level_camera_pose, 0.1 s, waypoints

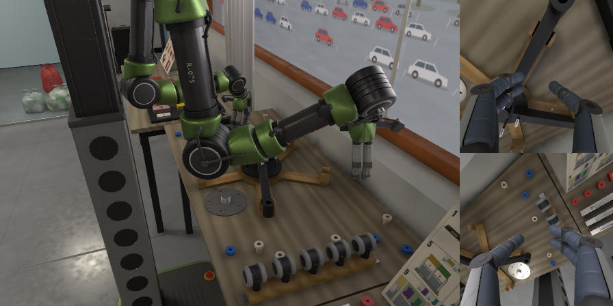R 295 449 693, 11 99 4, -20 6 -98, 40, tips 0 -29 145, 12 28 147, -12 28 146. L 27 612 1261, -3 100 0, 49 2 87, 40, tips 0 29 145, 12 -28 147, -12 -28 147. Base. Camera 740, -2 50 86, 100 3 0
R574612423511599504480506402040t500500500i500500500m500500500 L507653565497600500549502587040t500500500i500500500m500500500 B500500500

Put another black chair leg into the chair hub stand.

R574612424511599504481506402039i500501500 L507653566497600499549502587040m500499500 B493459501
